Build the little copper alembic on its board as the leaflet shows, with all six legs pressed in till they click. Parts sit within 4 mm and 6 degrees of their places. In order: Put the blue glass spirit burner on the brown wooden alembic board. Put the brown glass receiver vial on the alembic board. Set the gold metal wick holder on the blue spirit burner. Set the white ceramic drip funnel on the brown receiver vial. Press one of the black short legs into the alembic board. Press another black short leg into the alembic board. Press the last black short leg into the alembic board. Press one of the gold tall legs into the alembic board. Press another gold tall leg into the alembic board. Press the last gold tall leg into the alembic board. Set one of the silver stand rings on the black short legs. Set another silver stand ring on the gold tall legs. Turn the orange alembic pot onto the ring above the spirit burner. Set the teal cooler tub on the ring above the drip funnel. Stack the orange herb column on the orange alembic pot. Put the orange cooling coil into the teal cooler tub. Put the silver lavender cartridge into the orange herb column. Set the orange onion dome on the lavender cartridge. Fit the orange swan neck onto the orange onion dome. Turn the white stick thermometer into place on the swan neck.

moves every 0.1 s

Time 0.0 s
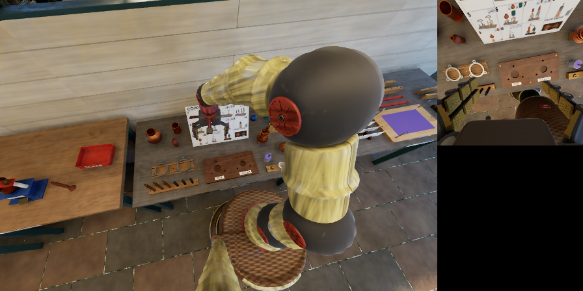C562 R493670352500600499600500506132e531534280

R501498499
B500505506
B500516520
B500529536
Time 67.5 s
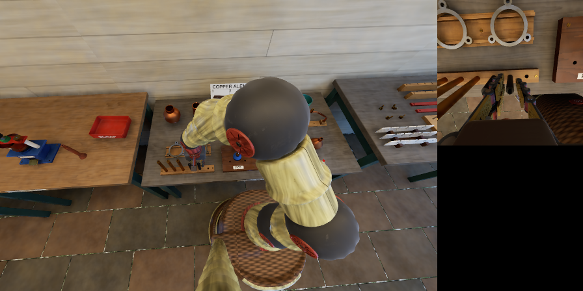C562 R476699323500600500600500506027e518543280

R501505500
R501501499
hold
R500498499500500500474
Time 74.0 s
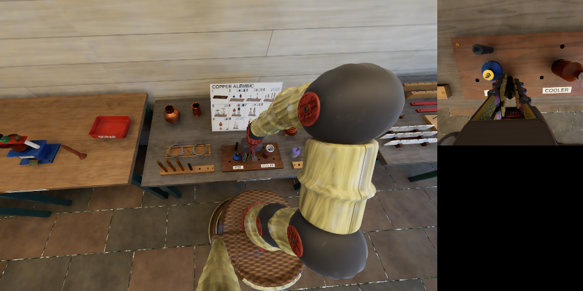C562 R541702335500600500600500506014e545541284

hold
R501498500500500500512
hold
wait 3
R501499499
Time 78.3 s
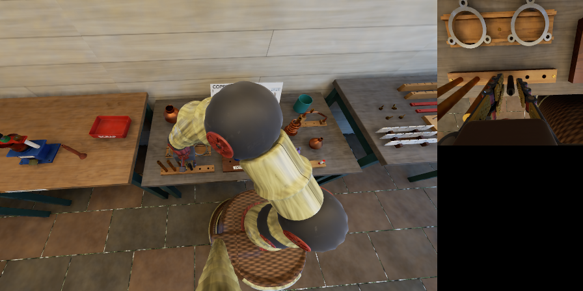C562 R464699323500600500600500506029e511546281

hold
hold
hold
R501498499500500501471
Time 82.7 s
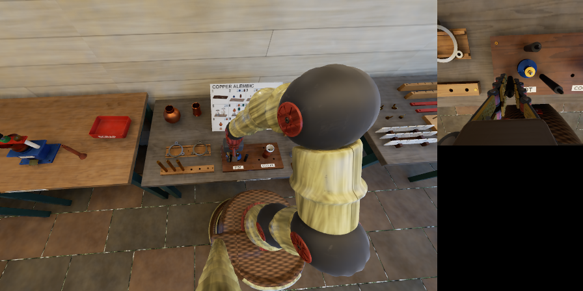C562 R519699334500600500600500506014e537540282

R501502499
hold
hold
hold
R501501499
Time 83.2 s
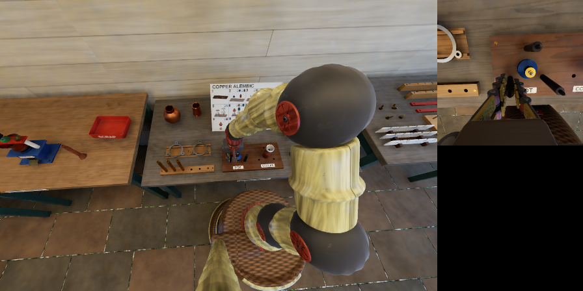C562 R519700334500600500600500506014e536541283

R501504499
R501506500
R501509500
R501511499
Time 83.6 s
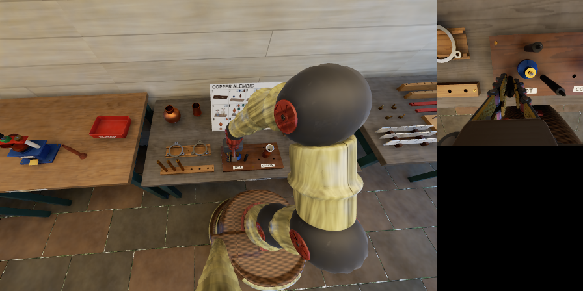C562 R519701335500600500600500506014e536541285

R501512499
hold
hold
R501505499
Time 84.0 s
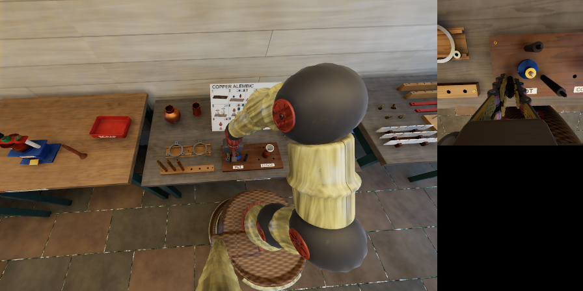C562 R519701335500600500600500506014e536542286

R501500499
R501499499
hold
hold
R501499499500500500512
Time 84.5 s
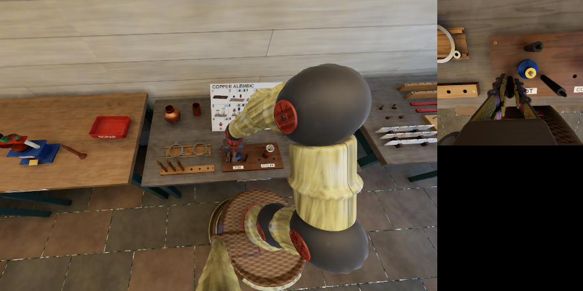C562 R519701334500600500600500506014e536541284

hold
hold
hold
hold
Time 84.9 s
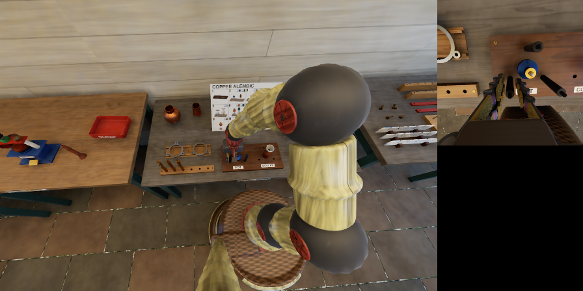C562 R519701334500600500600500506027e536541284

hold
R501493499
R501485499
R501473499
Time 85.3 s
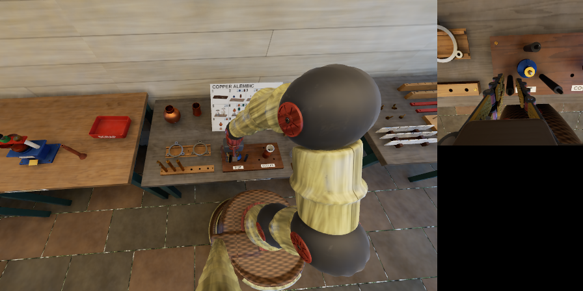C562 R519698334500600500600500506026e537540282

R501462499
R496456499500500500503
R489457497
R476465495
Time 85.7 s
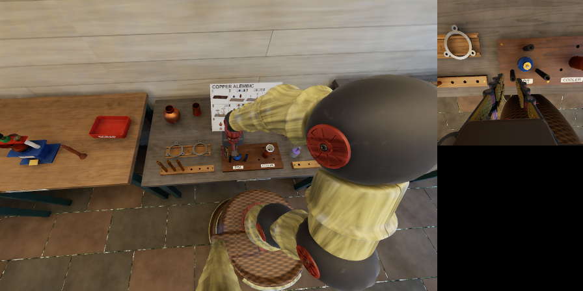C562 R516681333500600501600500506028e540534269

R462473492
R452479490
R448482490
R447484489
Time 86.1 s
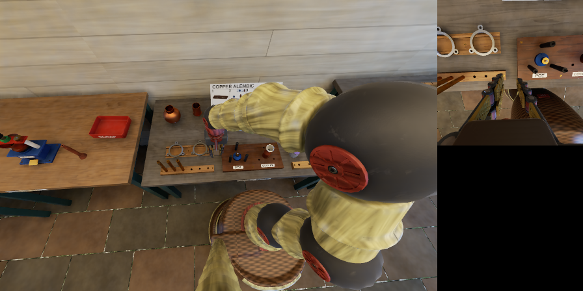C562 R497673330501600500600499506029e538532265

R447484489
R448484488
R448484489
R447484489
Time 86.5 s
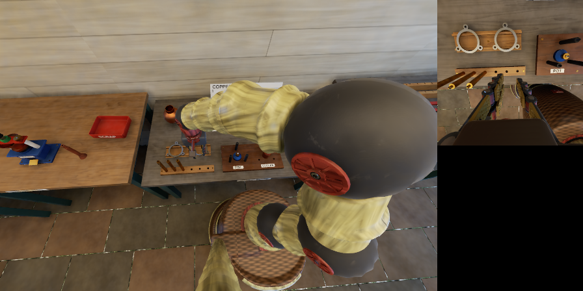C562 R479668327501600501600499506029e533532266

R447484489
R449487489
R452492490
R462500492
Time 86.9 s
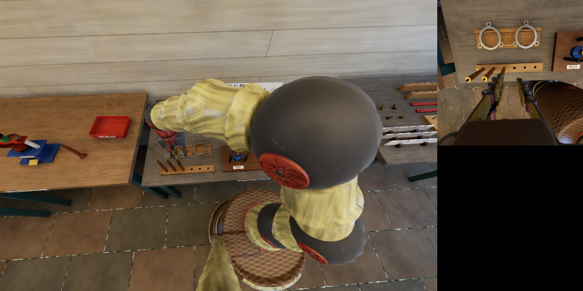C562 R456663323501600500600499506029e525534268

R476508495
R489510497
R497505498500501502500
hold
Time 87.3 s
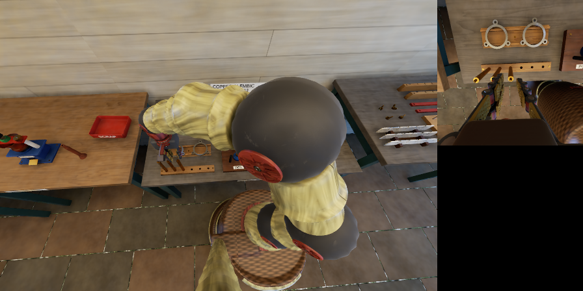C562 R451666322500600500600500506029e520535270

hold
hold
R501511500
R502523500
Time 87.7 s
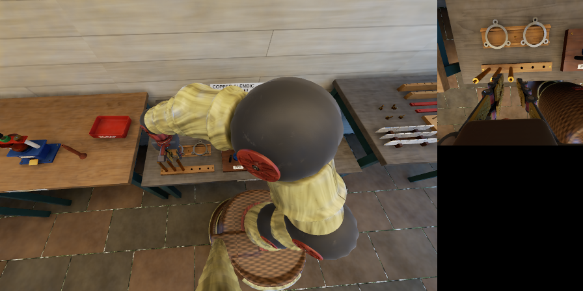C562 R451669322499600500600501506029e519536271

R502533499
R501533499
R501528499
R501519499
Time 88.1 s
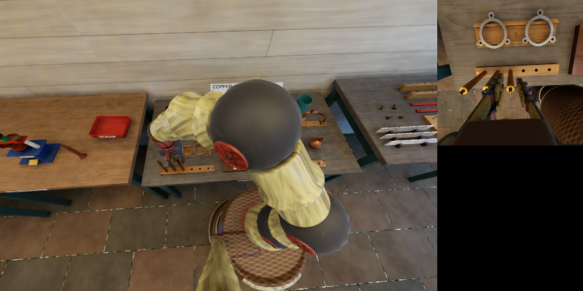C562 R452682322500600500600500506029e514540275

R501508499
hold
R501498499
R501498499500500500471
hold
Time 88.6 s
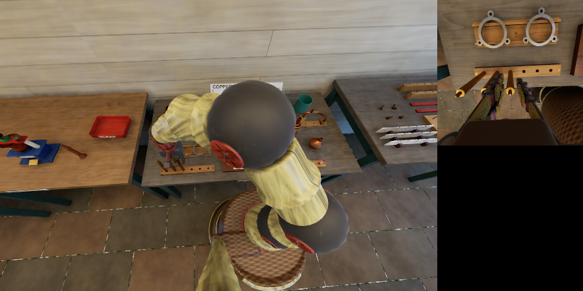C562 R452684322499600500600501506029e512541276

hold
hold
hold
hold
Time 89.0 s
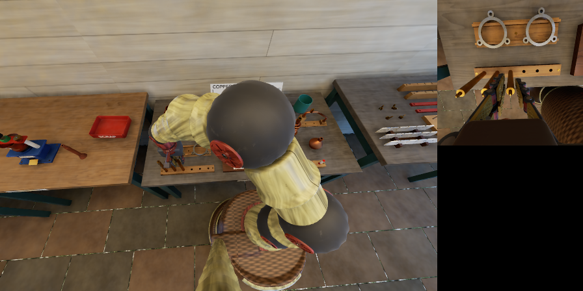C562 R452683322500600500600500506024e512541276

hold
hold
hold
hold
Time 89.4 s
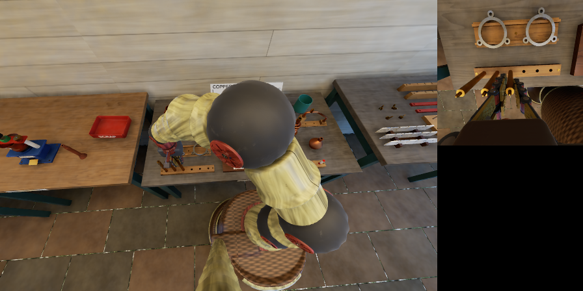C562 R452683322500600500600500506015e512541276

R501497499
R501491499
R502483500
R507476503
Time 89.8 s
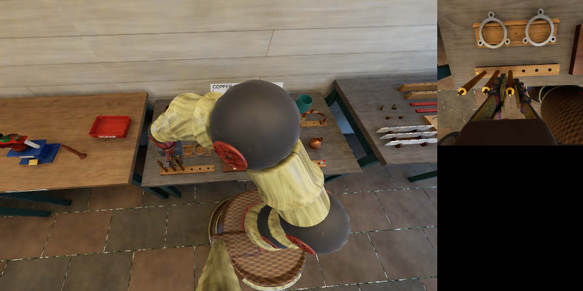C562 R452681322500600500600500506015e514540275

R514475508
R526480517500502500500
R537487526500503500500
R545494531500504499500
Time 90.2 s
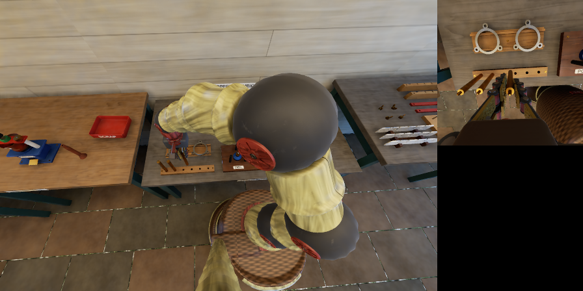C562 R461673329499600500600501503015e521537274

R548497532500504499500
R548498532501504499500
R548499532501504499500
R548499532501504499500
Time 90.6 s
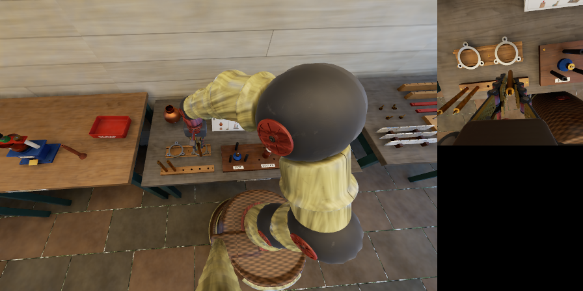C562 R480673341499600499600501498015e528536277

R547499532501504499500
R547498532501504499500
R548498532501504499500
R549499531501504499500
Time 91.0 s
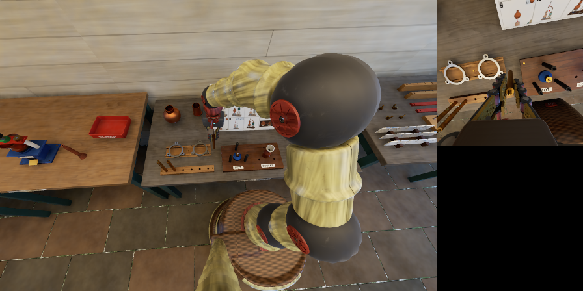C562 R496673353499600499600501493015e533536281

R549499530501505499500
R551498527501505499500
R553498523501505499500
R555499517500504499500
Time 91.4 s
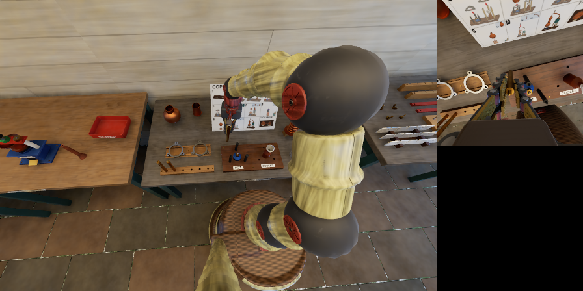C562 R519673365498600500599502485015e539537286

R556499512500504498500
R557498505501504498500
R557498497501504499500
R556498489500504499500
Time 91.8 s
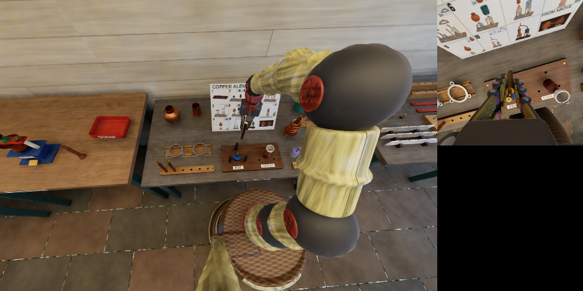C562 R538673368499600500598501480015e546537286

R556499484500504499500
R554499480500504499500
R552500479500504499500
R545503481500503498500
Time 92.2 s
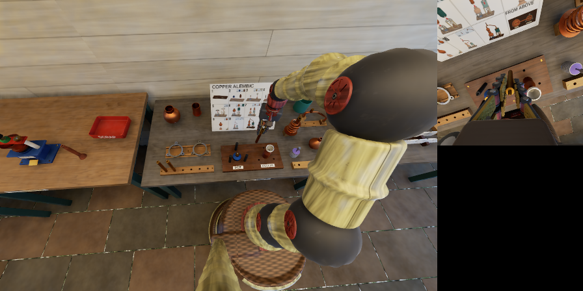C562 R560673361498600500597502475015e552536281

R537506485500502498500
R522511490499502499500
R510512496
R502508499
